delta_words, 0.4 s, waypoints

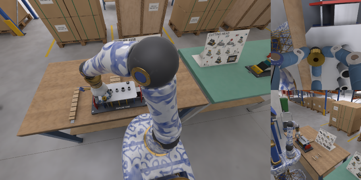R -197 556 303, 0 100 -1, 41 1 91, 24, tips 0 -20 146, 18 10 146, -16 11 146. Base. Camera 714, 0 83 55, 100 0 0

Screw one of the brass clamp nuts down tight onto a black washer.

R right 1 up 1 cw 53 close 15t500509496i486494493m513491493 B500500500
